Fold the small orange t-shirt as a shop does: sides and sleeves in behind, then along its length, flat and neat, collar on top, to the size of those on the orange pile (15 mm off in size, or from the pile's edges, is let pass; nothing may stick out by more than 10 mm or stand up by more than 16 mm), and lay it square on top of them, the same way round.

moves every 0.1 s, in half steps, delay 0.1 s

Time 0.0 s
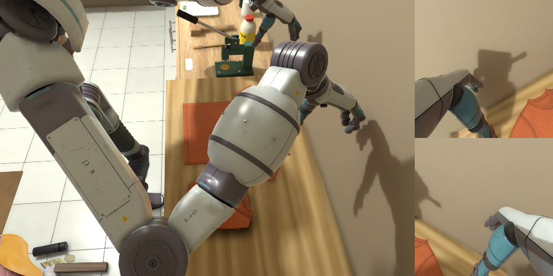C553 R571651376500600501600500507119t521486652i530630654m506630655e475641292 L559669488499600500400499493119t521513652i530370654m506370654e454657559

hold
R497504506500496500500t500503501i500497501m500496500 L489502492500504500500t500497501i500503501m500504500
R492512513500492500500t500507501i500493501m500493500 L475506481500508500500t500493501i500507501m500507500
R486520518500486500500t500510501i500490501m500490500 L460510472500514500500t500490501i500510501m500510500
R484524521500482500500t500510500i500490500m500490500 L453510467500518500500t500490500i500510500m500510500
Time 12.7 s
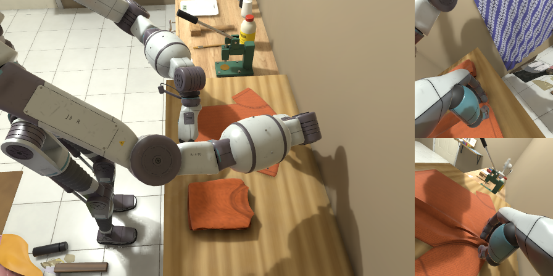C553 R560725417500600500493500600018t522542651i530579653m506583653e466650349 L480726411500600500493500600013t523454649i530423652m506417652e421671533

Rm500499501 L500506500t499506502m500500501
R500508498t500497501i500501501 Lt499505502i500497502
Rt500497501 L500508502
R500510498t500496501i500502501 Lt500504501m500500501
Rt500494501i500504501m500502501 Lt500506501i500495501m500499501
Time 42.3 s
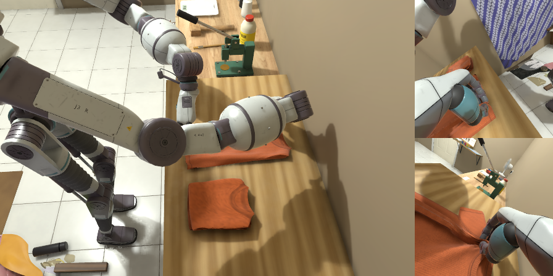C553 R558725439500600500492500600002t523552648i530573651m506576652e467651362 L477727430500600500493500600003t523448648i530427651m506422652e412667546

Rt499495502i500500501m500500501 Lt500502502i499501501m500500501
R498510500t499495502i500501501m500500501 L498506500t499505502i499499501
Rt499495502i500502501m500500501 L500508500t500505502i500499501m500499501
Rt499495502i500503501 Lt500505502i500498501
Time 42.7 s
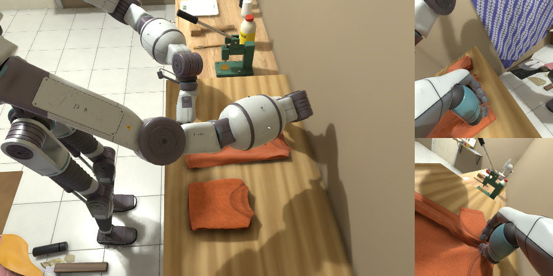C553 R558725439500600501492499600006t522547650i530572653m506576653e467650363 L477727430500600500493500600006t522451650i529427652m506423652e412667546

Rt500495502m500501501 Lt500505502i500497502m500498502
Ri500504502 Lt500506502i500496502
Rt500496501
R500510498t500494501i500504501m500502501 L500508502t500506502i500495501m500498501
Rt500493501i500506501m500503501 Lt500507502i500494501
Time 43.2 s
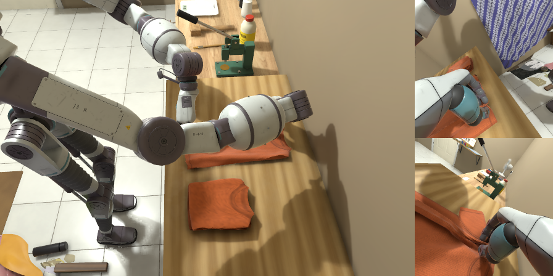C553 R558725439500600501492500600010t522544652i530573653m506576654e467650363 L477726430500600499493501600011t522456652i529427653m506423653e412667546

R500508500t500493501m500504501 L502506500t500507501m500498501
Rt500493502i500506502 Lt500508501i501496501m500498501
Rt500494502m500503501 Lt500508501i501496501m500498501
R502506498t500498501i500503501m500501501 L502506502t500503501i500497501
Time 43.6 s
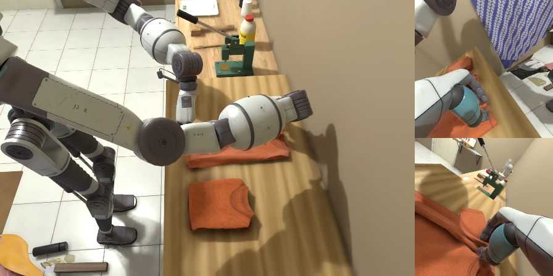C553 R558725439500600500492500600018t521539652i530577654m506578654e467651362 L477726430500600500493500600017t521460652i530423654m506422654e412667546

Rt500505499i500498500m500498500 Lt501495500i500502500m500501500
Rt501511497i500494498m500495498 Lt501487497i500507498m500503499
Rt501512497i500493498 Lt502480494i500512496m500506498
Rt501514496i500491497m500495498 L502504500t502478492i499514495m500508497
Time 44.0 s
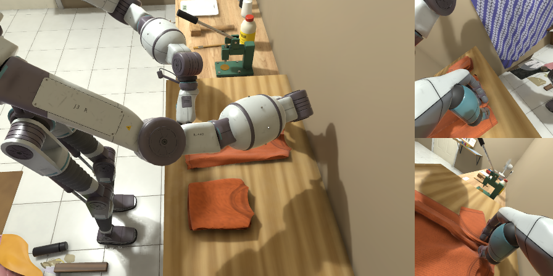C553 R558725439500600500492500600013t522543652i530575654m506577654e467651362 L477726430500600500493500600013t522457652i530424654m506423654e412667546

Rt502515495i500490497m500495499 L500504500
R500506500m500495499 Lt502487495m500504499
Rt501511496i500492498 L500504500t502489496i500509498
R498508500t501508497i500494498m500497499 L500506500t502491497i500508498m500502500
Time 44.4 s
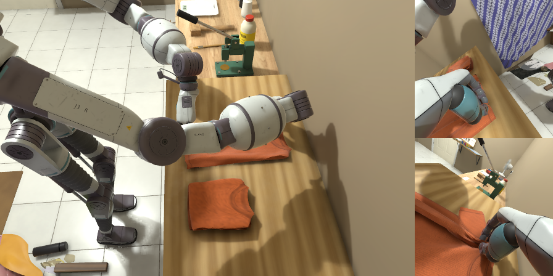C553 R558725439500600500492500600001t523550650i530571653m506572653e467651363 L477727430500600500493500600000t522448650i529428652m506428652e412667546

Rt500505499i500496499m500499500 L500508500t501494498i500506498
Rt500502500i500498500 Lt501496499i500504499m500501500
R498510500t500499501i500500501m500500501 Lt500500501i500502500m500499501
Rt500504499i500496499m500498500 Lt501494499i500505499m500501500
Rt500507498i500495499 Lt501490497i500507498m500503499
Rt501514495i499491497m500495498 L500506502t502482493i500513495m500506498
R500510498t502519493i499488496m500494498 Lt503480492i500514495m501506498
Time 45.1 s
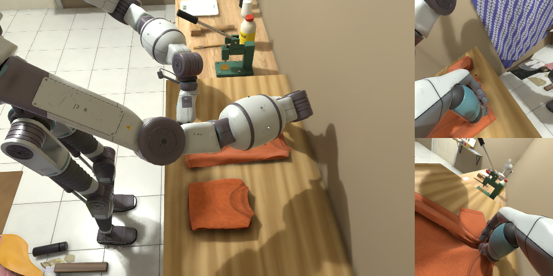C553 R558725439500600501492499600001t522549651i530570653m506572653e467651363 L477726430500600499493501600000t522449651i529429653m506429653e412667546

R500508498t502523491i499485494m500492497 Lt503479491i500515494m501506498
Rt503524490 Lt503479491i499516494m501506498
Ri500484494m501492497 Lt503478491
R502506500t503524490
Lt503477490i500517493m500507497
Rt503525489i500483493m500492496
hold
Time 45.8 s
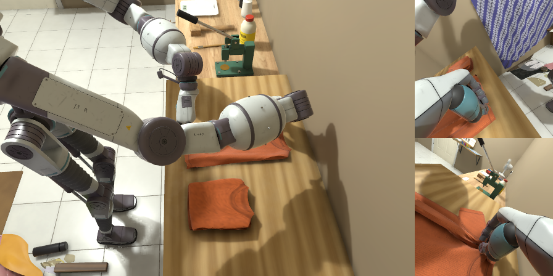C553 R558725439500600501492499600000t522550652i530570654m506570654e467651363 L477726430500600499493501600000t522448651i529429653m506431653e412667546

Ri499483493
hold
Rm501492497
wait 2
R501500496 L501500496
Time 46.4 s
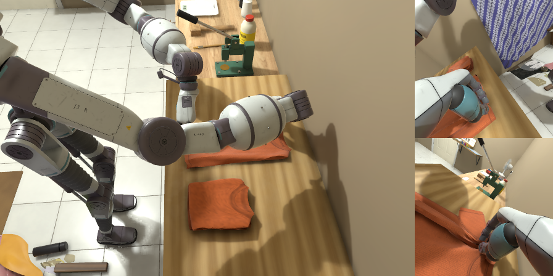C553 R558725439500600500492500600000t523550652i530570654m505569653e467651363 L477726430500600500493500600000t522448651i530429653m506432653e412667546

R501494492498502502500 L500492492502500498500
R502486490i499482493 L500486490
R502480490 L500482488i499518493
R502482490 L498482487
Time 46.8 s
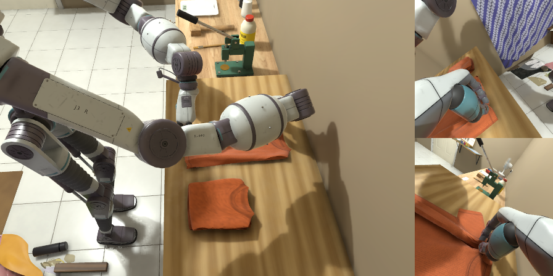C553 R559722437500600499493501600000t523550651i529570654m506568653e467650361 L478724428501600501493500600000t522448651i530429654m506435651e413667546

R502484490t502525490m501493497 L499482486
R502482488 L501480486t503477490
R503480486t502526489 L501480486m500503499
R503480486i500481492m500492496 L499480484
